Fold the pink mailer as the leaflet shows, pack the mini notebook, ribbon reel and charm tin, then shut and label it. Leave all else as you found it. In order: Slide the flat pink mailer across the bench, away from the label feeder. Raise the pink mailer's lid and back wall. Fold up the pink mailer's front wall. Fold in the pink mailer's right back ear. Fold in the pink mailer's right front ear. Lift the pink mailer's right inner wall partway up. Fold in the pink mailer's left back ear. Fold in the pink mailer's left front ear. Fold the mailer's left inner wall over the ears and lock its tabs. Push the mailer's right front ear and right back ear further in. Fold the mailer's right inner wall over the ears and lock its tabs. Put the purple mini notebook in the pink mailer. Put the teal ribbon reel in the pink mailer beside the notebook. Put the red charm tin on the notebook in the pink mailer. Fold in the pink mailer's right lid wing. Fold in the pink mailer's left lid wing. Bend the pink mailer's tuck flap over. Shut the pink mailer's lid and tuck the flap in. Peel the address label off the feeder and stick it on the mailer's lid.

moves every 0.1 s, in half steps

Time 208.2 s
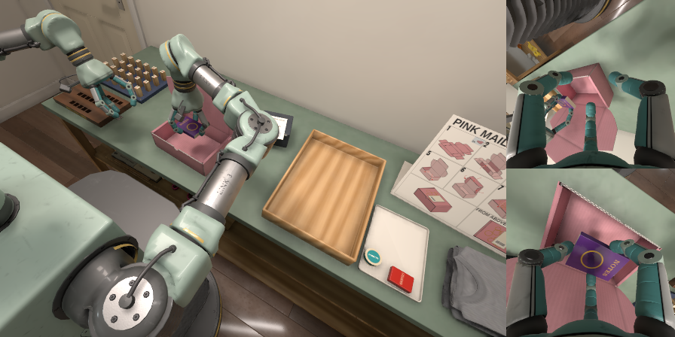C553 R460636393500600499417500556062t500463647i534521646m466521646e506592343 L404629402543587475425550544062t500539646i534481646m466481646e318587383

R432574561
R461598537
R484610514t500506498i483495496m517496495
R497610503
R501594498
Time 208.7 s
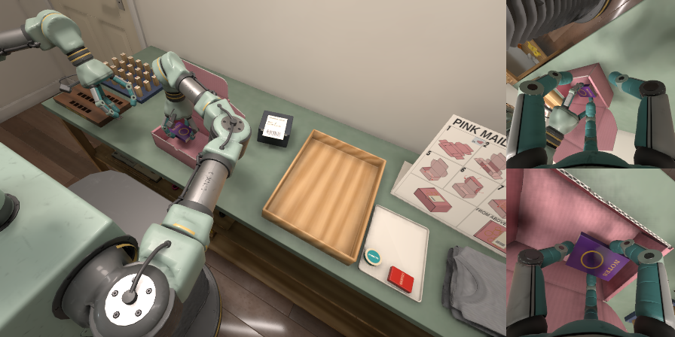C553 R451654401500600499417500556062t500464646i534521646m466522646e495602346 L404629402543587475425550544062t500539646i534481646m466481647e318587383

R501572498e492540500
R501546498
hold
hold
R501500496
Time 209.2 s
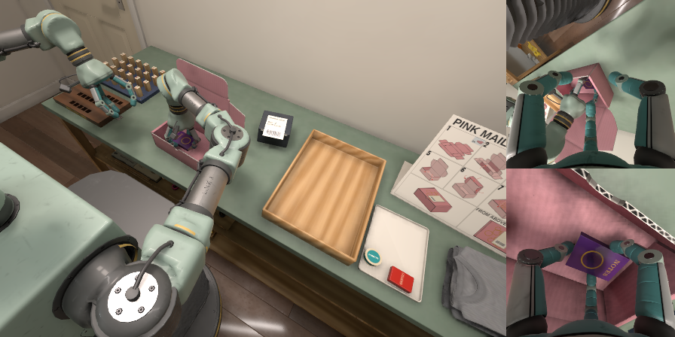C553 R451664402500600500417500556062t500464646i534521646m466522646e495608346 L404629402543587475425550544062t500539646i534481646m466481647e318587383

hold
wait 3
R503496495
hold
hold
hold
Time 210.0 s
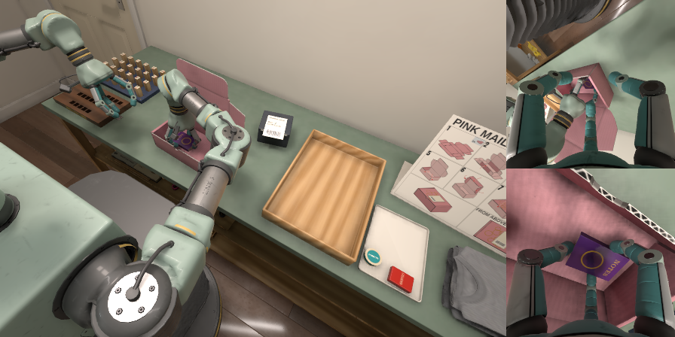C553 R451664401500600500417500556062t500464646i534521646m466522646e495608346 L404629402543587475425550544062t500539646i534481646m466481646e318587383

hold
Rt500503499i490498498m510497498
Rt500501500i498500500m502499500
Rt500499500i501501500m499501500
Rt500497500i502501500m498501500
Rt500496500i503501500m497502500
Rt500492500i505503500m495503500
Rt500492500i505502500m495502500
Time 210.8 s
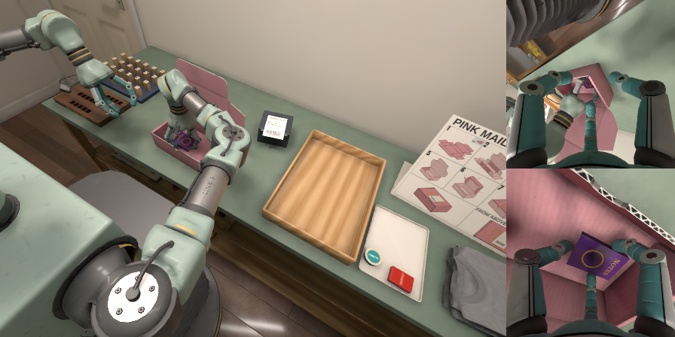C553 R451664401500600500417500556069t500460646i537522647m462523646e495608346 L404629402543587475425550544062t500539646i534481646m466481646e318587383

Ri503501500m498500500
Rm499499500
hold
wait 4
R501484496
R501448496
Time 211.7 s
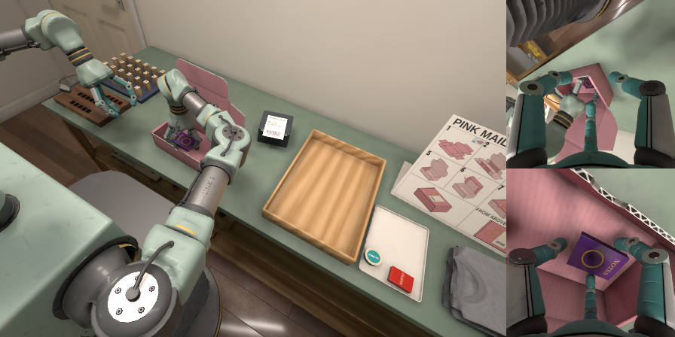C553 R451664401500600500417500556079t500453646i541524647m459524646e495608346 L404629402543587475425550544062t500539646i534481646m466481646e318587383

R501406496
R503370495
R517362482
R546374452
R581404420
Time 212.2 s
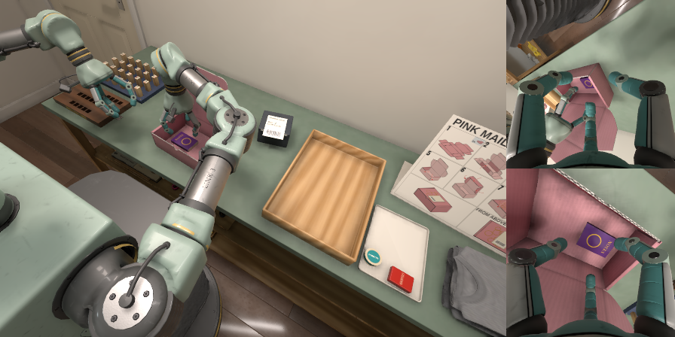C553 R452645400500600500417500556079t500453646i541524647m459524646e499593345 L404629402543587475425550544062t500539646i534481646m466481646e318587383

R616440392
R639468375500498500500
R657486368498496499500
R670496367
R678500367498494499500e650512358
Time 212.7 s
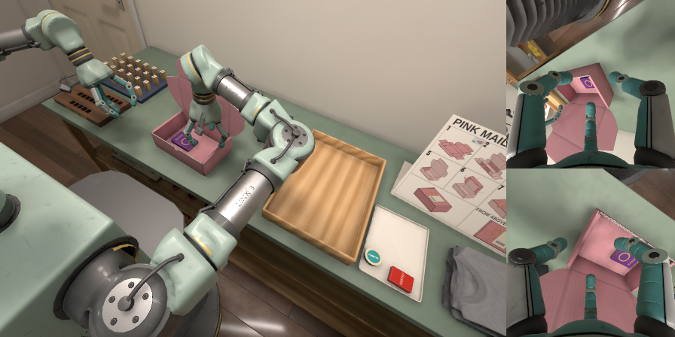C553 R480635377500600501416499555079t500453646i541524647m459524646e529589328 L404629402543587475425550544062t500539646i534481646m466481646e318587383

R684500367498494499500
R690500368498494499500
R694502369498494499500
R695502372498494499500
R695502374500494500500
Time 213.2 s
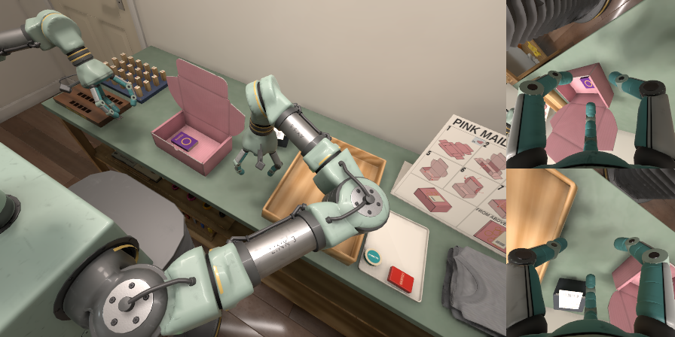C553 R518635352500600500414500551079t500453646i541524647m459524646e554590293 L404629402543587475425550544062t500539646i534481646m466481646e317588383

R695502374500494500500
R692504375500494500500
R690504379499494498500
R685502381499494498500
R679502386499494498500
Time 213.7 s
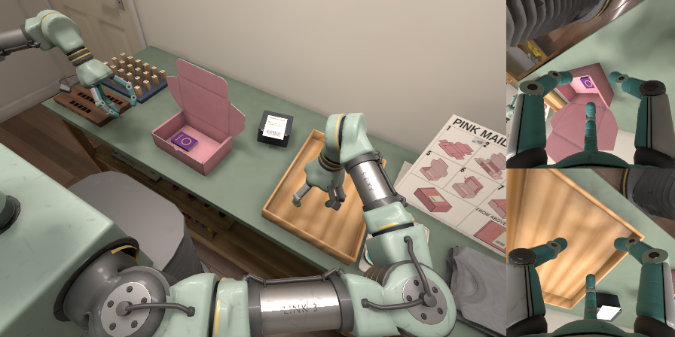C553 R556636329499600500412499548079t500453646i541524647m459524646e561589259 L404629402543587475425550544062t500539646i534481646m466481646e317588383

R674502389501492498500
R667504393
R657502399501494498500
R647504407499494498500
R632514415499494498500
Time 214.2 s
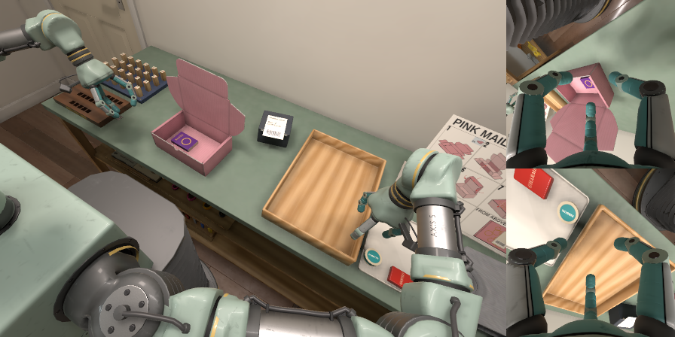C553 R589637309499600501410499544079t500453646i541524647m459524646e560589245 L404629402543587475425550544062t500539646i534481646m466481646e318588383

R610536428499494498500
R585558444
R553574464501496498500
R528572481
R511550490
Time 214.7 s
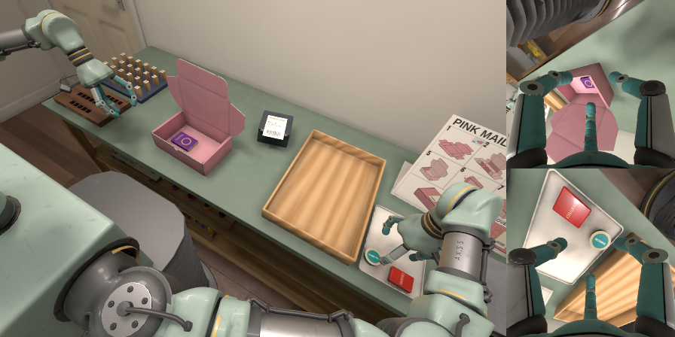C553 R606648298500600500409500541079t500453646i541524647m459524646e560593244 L404629402543587475425550544062t500539646i534481646m466481646e318588383

hold
hold
R498500499500500500500
hold
hold
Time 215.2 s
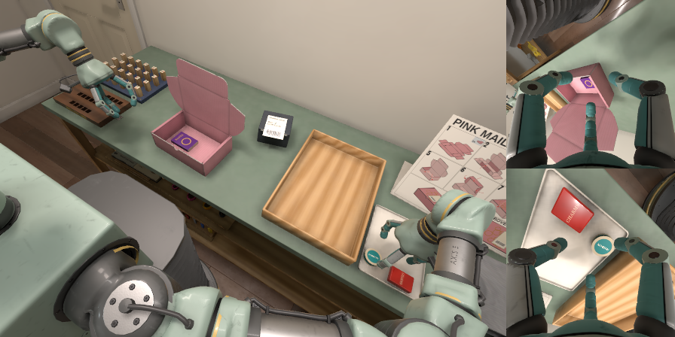C553 R606652298500600500409500541079t500453646i541524647m459524646e560594244 L404629402543587475425550544062t500539646i534481646m466481646e318588383

hold
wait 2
R496496501
hold
R496496501
hold
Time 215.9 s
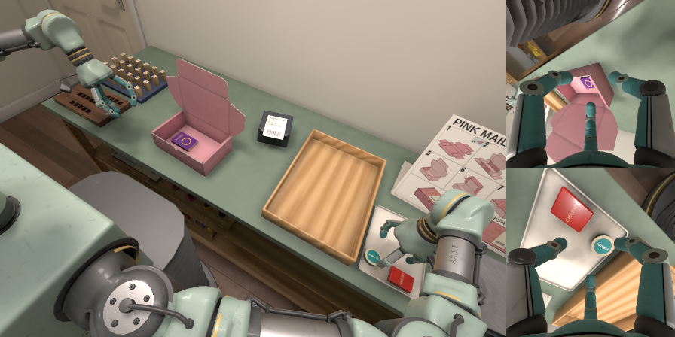C553 R606652298500600500409500541079t500453646i541524647m459524646e560594244 L404629402543587475425550544062t500539646i534481646m466481646e318588383

hold
hold
R484504500500504500500t500505500i496497500m504498500
R471512501500508500500
R467526501500512500500t500505500i496497500m504498500
R471538501500514500500t500505500i496498500m504497500
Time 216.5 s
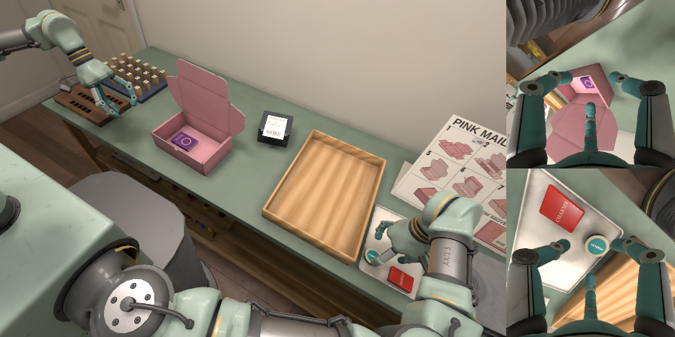C553 R602654299500600500411500545069t500458646i537521647m462522646e560595242 L404629402543587475425550544062t500539646i534481646m466481647e318588383

R479546501500512500500t500501500i499499500m501499500
R488548499500510500500t500504500i494497499m506497499
R492540500t500501500i498499500m502499500
R496532499t500504499i495498499m505497499
R496520499t500500501i501500500m500500501
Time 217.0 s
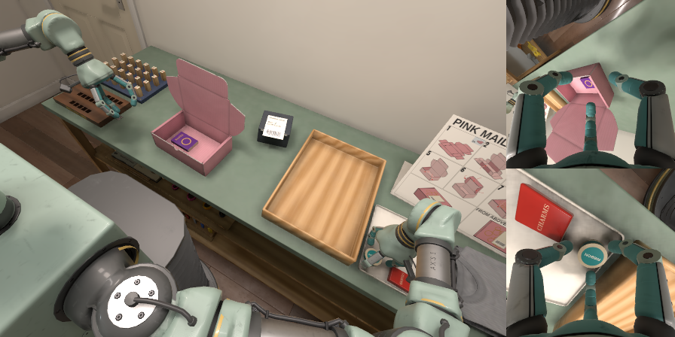C553 R601663299500600500413500550059t500462646i532519646m467519646e560598241 L404629402543587475425550544062t500539646i534481646m466481647e318588383

Rt500499501
hold
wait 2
Rt500506500i496498501m505497500
hold
Rt500506500m505497500
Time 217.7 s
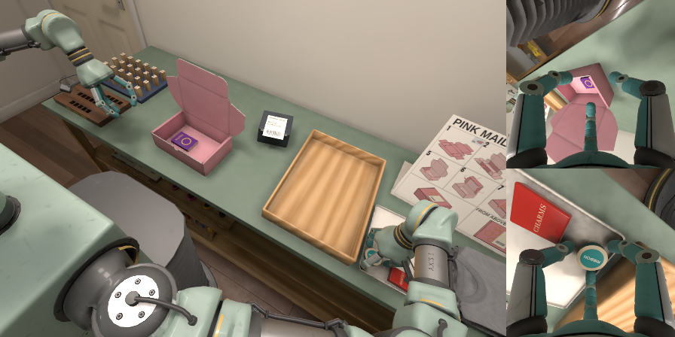C553 R600664299500600500413500550055t500465647i532518647m469518647e560598241 L404629402543587475425550544062t500539646i534481646m466481646e318588383

Rt500506500i495498500m505497500
Rt500506500i495497500m505497500
Rt500506500i495497500m505497500
Rt500506500i495497500m505497500
Rt500503499i496498499m503498499
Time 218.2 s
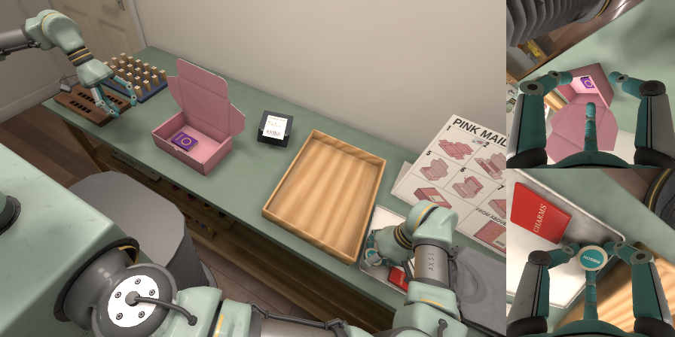C553 R600664299500600500413500550042t500473648i527515648m475515648e560598241 L404629402543587475425550544062t500539646i534481646m466481646e318588383

Rt500506497i491495496m509495496
Rt500510496i486492494m514492494
Rt500511495i485492493m515492493
Rt500511496i486492494
hold
Rm514492494
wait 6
R499486498
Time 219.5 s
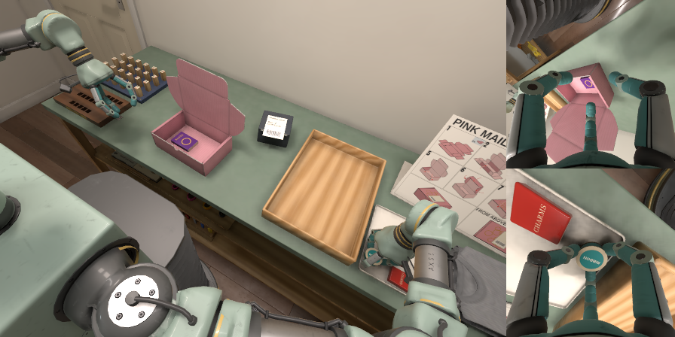C553 R600664299500600500413500550039t500474646i525514646m476514646e560598241 L404629402543587475425550544062t500539646i534481646m466481646e318588383

R499468498
R499446498
R498432499
R498436499
R498456499
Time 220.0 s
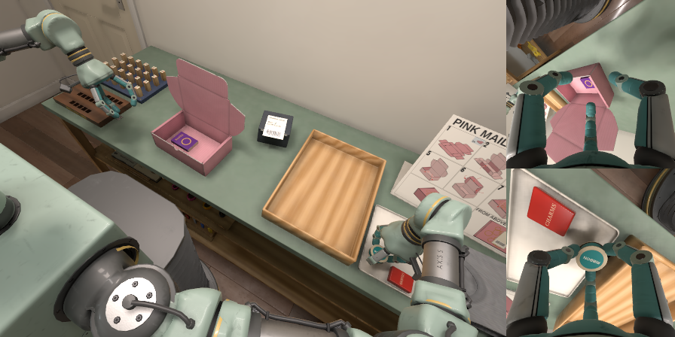C553 R600655299500600500413500550039t500474646i525514646m476514646e560596241 L404629402543587475425550544062t500539646i534481646m466481646e318588383

hold
hold
hold
hold
R496462501
R488430505
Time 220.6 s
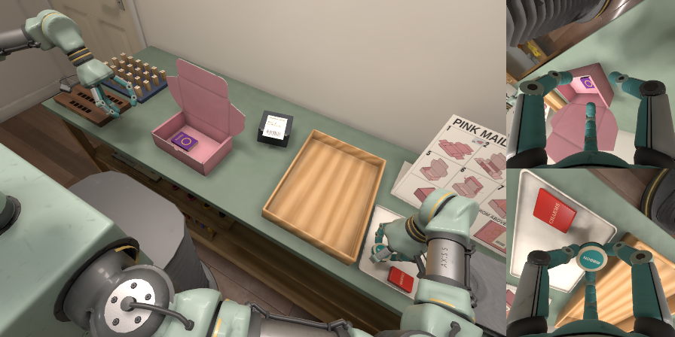C553 R600652299500600500413500550039t500474646i525514646m476514646e560595241 L404629402543587475425550544062t500539646i534481646m466481646e318588383

R468408520500502500500
R441412536
R411436555500504500500i486493495e502476517
R388460570e504482526
R371480580500504500500
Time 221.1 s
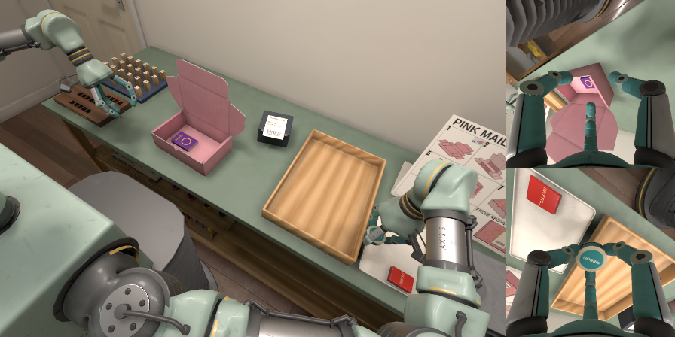C553 R589638306500600500414500551039t500474646i525514646m476514646e560590243 L404629402543587475425550544062t500539646i534481646m466481646e318587383

R361488585500504500500
R354492590500504500500
R347494592499504502500
R342494595499504502500
R339494598
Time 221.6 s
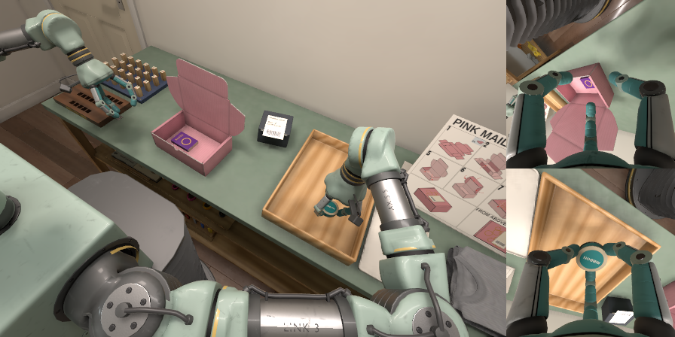C553 R560636325501600500415501553039t500474646i525514646m476514646e561589255 L404629402543587475425550544062t500539646i534481646m466481646e318588383

R336494601500504500500
R334494603502504501500
R334494603
R332494602501504502500
R332494602
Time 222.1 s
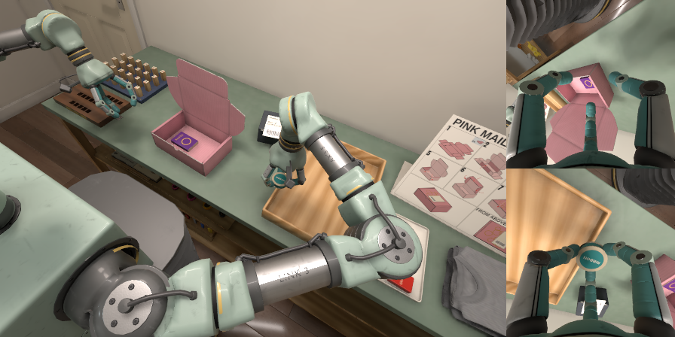C553 R528636345501600500417501555039t500474646i525514646m476514646e558590283 L404629402543587475425550544062t500539646i534481646m466481647e318588383

R334494603
R336494603
R338494604
R340496602
R345498602
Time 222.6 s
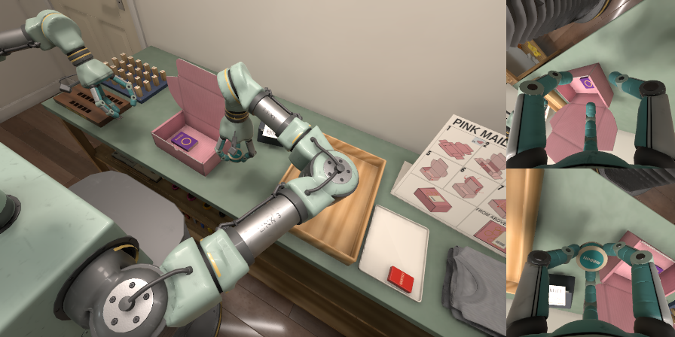C553 R496635366500600500417500556039t500474646i525514646m476514646e542591315 L404629402543587475425550544062t500539646i534481646m466481646e317588383

R353498602
R363502602
R380520601
R401544594
R434578569
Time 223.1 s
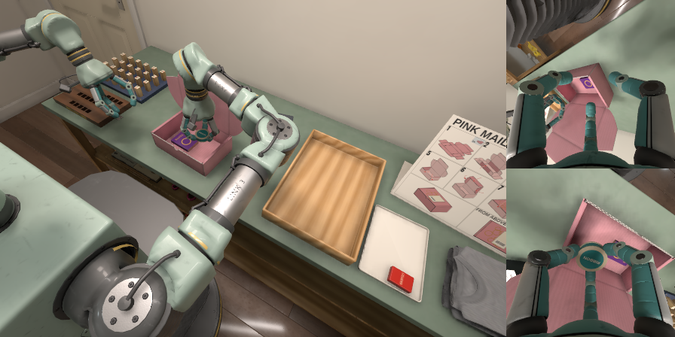C553 R469638387500600499417500556039t500474646i525514646m476514646e517591337 L404629402543587475425550544062t500539646i534481646m466481646e318588383

R464604542
R487614517
R497612503
R499592498
R499568498
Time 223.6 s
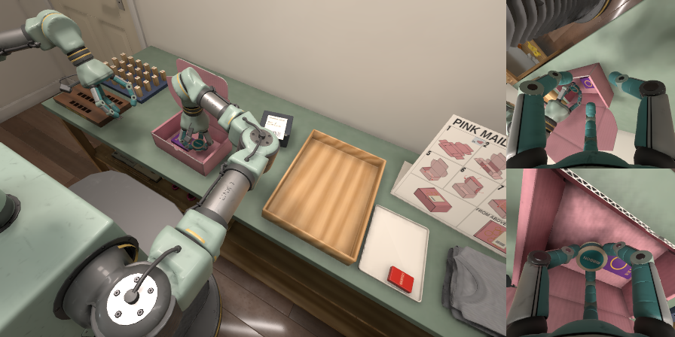C553 R465659392500600500417500556039t500474646i525514646m476514646e511605340 L404629402543587475425550544062t500539646i534481646m466481646e318588383

R499540498
R501520496
hold
hold
hold
